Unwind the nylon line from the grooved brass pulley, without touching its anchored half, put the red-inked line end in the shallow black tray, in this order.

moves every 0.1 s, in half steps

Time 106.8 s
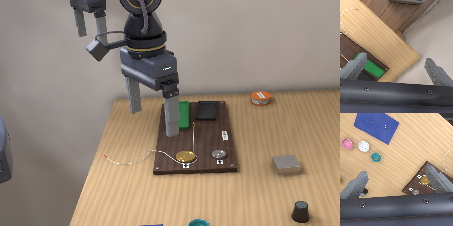C526 R486591430500600500443500582110e414499429 L444581532500600500443500582110e369501542

R498498500500500500460 L498498500
R493502507500502500460
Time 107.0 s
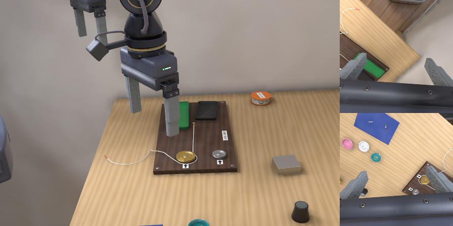C526 R486591430500600500443500582110e414499429 L444581532500600500443500582110e369501542

R486506517500508500460
R477514532500518500500
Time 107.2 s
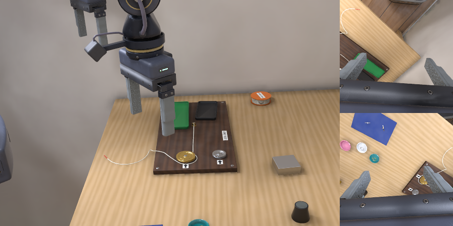C526 R484592432500600500446500584093e414499429 L444581532500600500443500582110e369501542

R467522547500528500460 L496498502
R457532566500542500460
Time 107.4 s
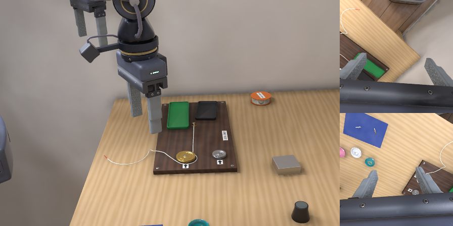C526 R481595438500600500457500590065e413498430 L444581532500600500443500582110e369501542

R448538581500558500460
R443544587500570500473
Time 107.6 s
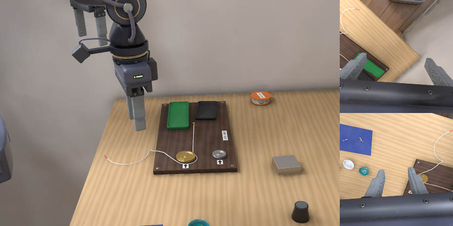C526 R475599446500600500478500597036e412498430 L444581532500600500443500582110e369501542

R441546591500578498500
R441548591500582500500
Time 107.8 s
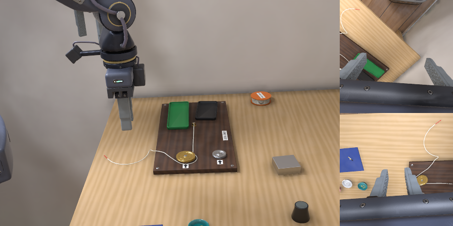C526 R469605456500600500506500600030e412497432 L444581532500600500443500582110e369501542

R443548587500580500500
R443554587502582500500
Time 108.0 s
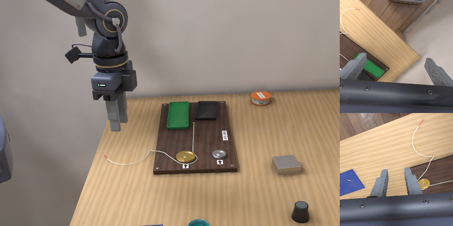C526 R464610465500600499535501594030e415498434 L444581532500600500443500582110e369501542

R445560585502580500500
R450568577500574500500
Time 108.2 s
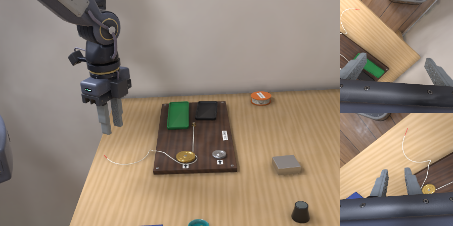C526 R458617474500600500559500581030e419499437 L444581532500600500443500582110e369501542

R453578572500568500500
R462580555500552498500
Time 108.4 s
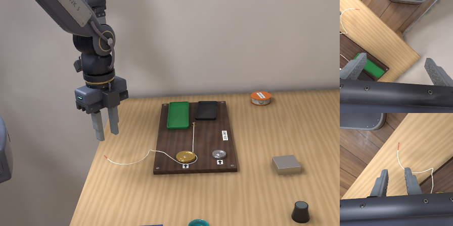C526 R454626481500600499576501565030e426501444 L444581532500600500443500582110e369501542

R477574534502534498500
R488560517502518500500
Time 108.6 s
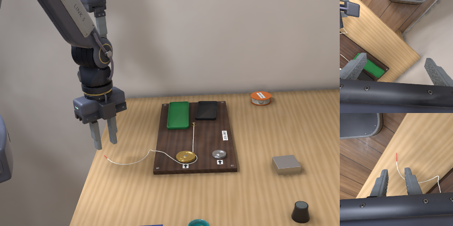C526 R452633484500600500582500557030e432504452 L444581532500600500443500582110e369501542

R495542506
R498524500
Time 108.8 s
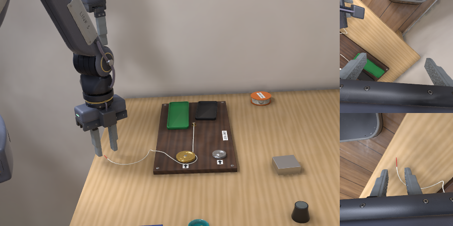C526 R452638484499600500583501556030e435507456 L444581532500600500443500582110e369501542

R498508500500500498500
Re504504496
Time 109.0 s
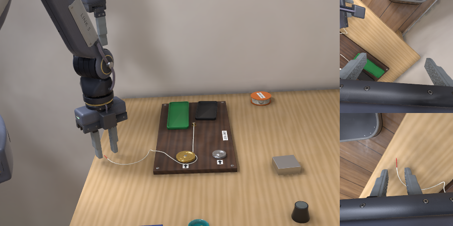C526 R452638484500600500583500556030e436508457 L444581532500600500443500582110e369501542

hold
hold
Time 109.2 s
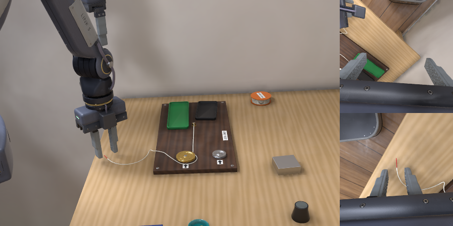C526 R452638484500600500583500556030e436508456 L444581532500600500443500582110e369501542

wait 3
R496496500
hold
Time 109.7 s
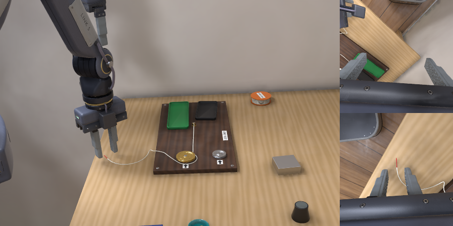C526 R452638484500600500583500556030e436508456 L444581532500600500443500582110e369501542

hold
hold
R498500502500500500497
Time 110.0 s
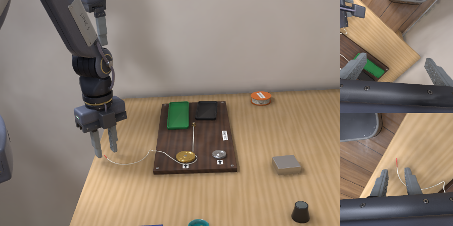C526 R452638484500600500583500556030e436508456 L444581532500600500443500582110e369501542

R498504502
R496508502
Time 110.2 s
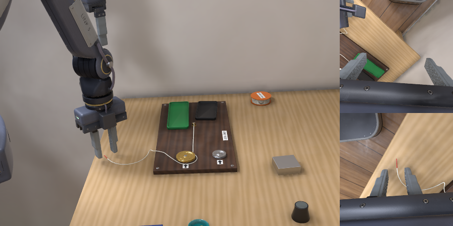C526 R452639484500600500583500556030e436508456 L444581532500600500443500582110e369501542

R496510502
R496508502500498500500
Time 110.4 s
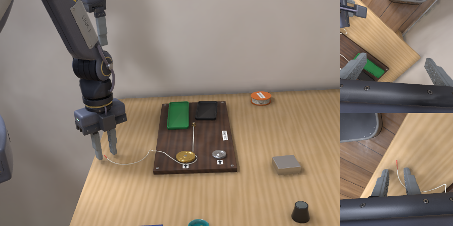C526 R451640484500600500583500556027e437509457 L444581532500600500443500582110e369501542

R498508502500498500497
R498508502
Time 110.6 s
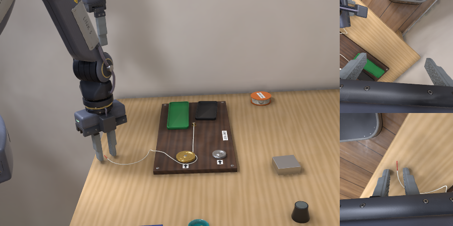C526 R451641484500600500583500556024e438509458 L444581532500600500443500582110e369501542

R498506502500500500497
R498504500
